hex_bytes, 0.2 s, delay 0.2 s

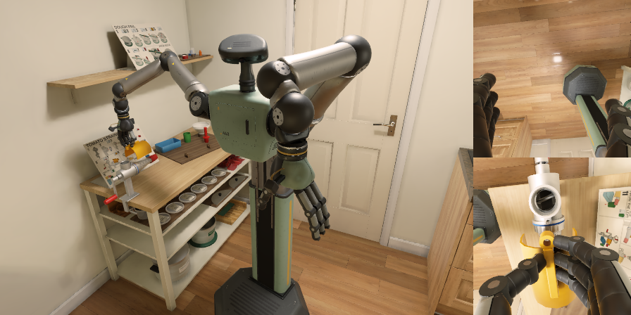R -617 589 1501, -1 100 3, -86 -2 51, 5, tips 0 -15 144, 23 10 146, 0 8 146, -23 9 147. L 100 397 540, 0 100 0, -77 0 64, 126, tips 0 76 145, 23 -74 147, 0 -74 147, -23 -74 147. Base. Camera 886, -2 42 91, 100 5 0

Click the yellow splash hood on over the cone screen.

7FF7F1914800800800FFF800800800800800800800800800800800800800800800800800800000800800800800800800800800800800800800800800800
